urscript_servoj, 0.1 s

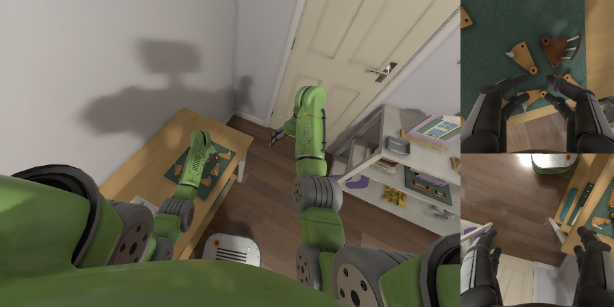R joints -2 5 73 31 124 142 37, 568 -178 277, 0 0 -100, 0 100 0, 126, tips 18 -74 147, 18 74 147, -18 74 147, -18 -74 147. L joints 1 -10 43 64 147 102 -66, 534 212 89, 21 3 -98, 82 -55 16, 26, tips 18 21 146, 18 -21 146, -18 -21 146, -18 21 146. Torso joints 837. Base. Camera 102 12 870, 53 9 -85, 17 -99 0
servoj([-0.0396, 0.0918, 1.2817, 0.5490, 2.1690, 2.4846, 0.6381]) # right
rq_move(0) # right
set_thumb([0.018, -0.074, 0.147]) # right
set_index([0.018, 0.074, 0.147]) # right
set_middle([-0.018, 0.074, 0.147]) # right
set_ring([-0.018, -0.074, 0.147]) # right
servoj([0.0164, -0.1744, 0.7502, 1.1103, 2.5624, 1.7790, -1.1462]) # left
rq_move(202) # left
set_thumb([0.018, 0.021, 0.146]) # left
set_index([0.018, -0.021, 0.146]) # left
set_middle([-0.018, -0.021, 0.146]) # left
set_ring([-0.018, 0.021, 0.146]) # left
set_torso([0.837])
set_base([0.000, 0.000, 0.0000])

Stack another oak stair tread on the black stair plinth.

servoj([-0.0396, 0.0938, 1.2797, 0.5483, 2.1695, 2.4839, 0.6386]) # right
servoj([0.0139, -0.1481, 0.7283, 1.0825, 2.5642, 1.7622, -1.1452]) # left
set_middle([-0.018, -0.020, 0.146]) # left
set_base([0.000, 0.000, 0.0003])
